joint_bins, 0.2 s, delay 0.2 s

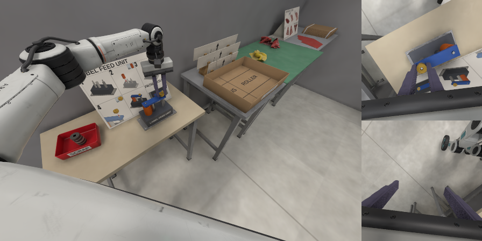R joints 148 -6 116 99 33 74 110, 334 -496 342, 0 0 -100, 0 100 0, 128. L joints 90 27 -90 54 -90 90 -117, 610 241 148, 0 0 -100, -59 81 0, 27. Torso joints 385. Camera 144 19 548, 61 15 -78, 24 -97 0

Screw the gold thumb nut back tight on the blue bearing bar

128 128 128 128 128 128 128 255 128 128 128 128 128 128 73 0 128
